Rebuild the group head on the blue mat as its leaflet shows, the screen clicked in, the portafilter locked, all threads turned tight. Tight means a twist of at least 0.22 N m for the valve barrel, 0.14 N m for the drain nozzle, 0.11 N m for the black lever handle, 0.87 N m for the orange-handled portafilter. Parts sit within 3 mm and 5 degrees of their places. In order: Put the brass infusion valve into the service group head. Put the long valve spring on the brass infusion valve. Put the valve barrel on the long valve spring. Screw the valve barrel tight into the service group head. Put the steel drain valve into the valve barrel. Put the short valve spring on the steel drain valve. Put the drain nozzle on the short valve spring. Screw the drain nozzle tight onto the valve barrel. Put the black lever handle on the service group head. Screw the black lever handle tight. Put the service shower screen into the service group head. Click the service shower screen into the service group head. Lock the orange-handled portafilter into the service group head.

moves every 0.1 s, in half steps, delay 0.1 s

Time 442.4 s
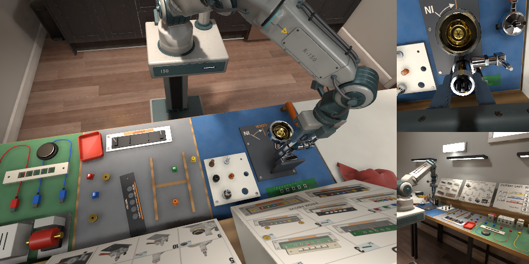C560 R586633323500600500599500515033e516549371

R499500502500602500500
R500500500500608500500
R500500500500610500500
R500500500500612500500
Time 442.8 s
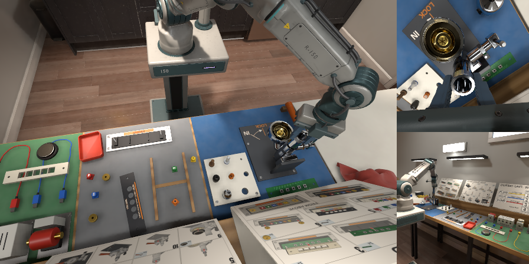C560 R586633323500600500588500452033e519547374

R502500501500610500500
R502500501500610500500
R503500500500610500500
R501500498499610502500
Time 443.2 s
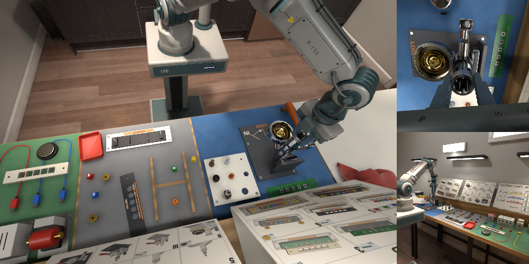C560 R586633323501600500526500403033e523544378

R501500498500610500500
R501500498500612500500
R501500498500612500500
R503500497500610500500
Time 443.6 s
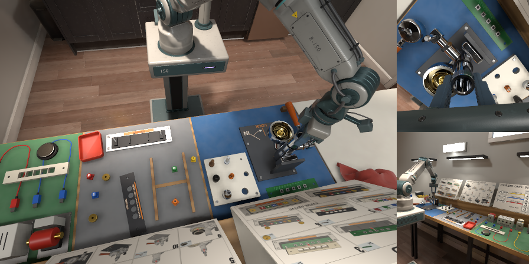C560 R586633323500600500448500415033e528543382

R503500497500610500500
R503498497500610500500
R501498496500610500500
R500498497499610502500
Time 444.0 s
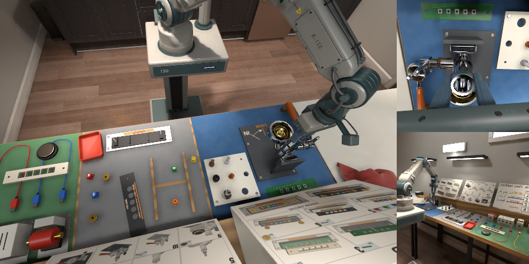C560 R586633323500600500402500479033e532543385

R500498497499610502500
R500498497499610502500
R500498497499612502500
R500498497500612500500
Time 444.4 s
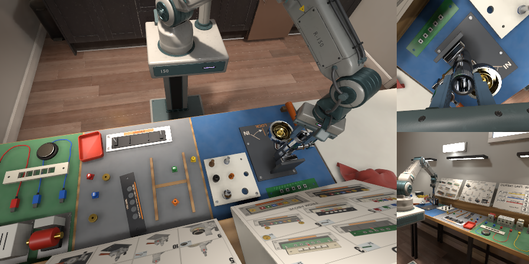C560 R586633323500600500417500555033e536543389

R500498497500610500500
R498498499502610501500
R498498499502610501500
R498498499502610501500
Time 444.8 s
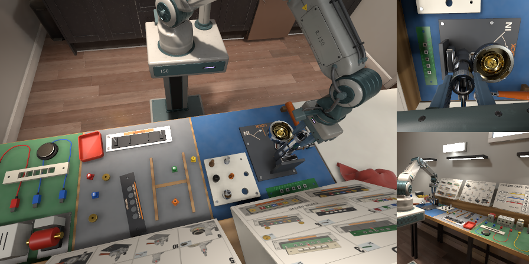C560 R587633323501600500483500599033e541544393

R498498499502610501500
R498498499502610501500
R497498500500578500500
R497498500500534500500
